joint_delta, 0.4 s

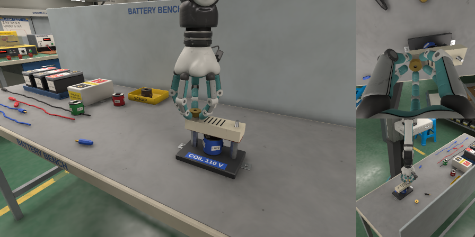R joints 40 44 96 0 41 107, 491 -365 938, 0 0 -100, -84 -54 0, 38, tips 0 -27 146, 26 -9 146, 16 22 146, -16 22 146, -26 -8 146. Torso joints 776. Base. Camera 95 -588 1128, 74 52 -42, 57 -82 -1

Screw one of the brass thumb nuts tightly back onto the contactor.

R499500499498500018502t500499500i501500500m500501500r500500500l499500500 B500500500
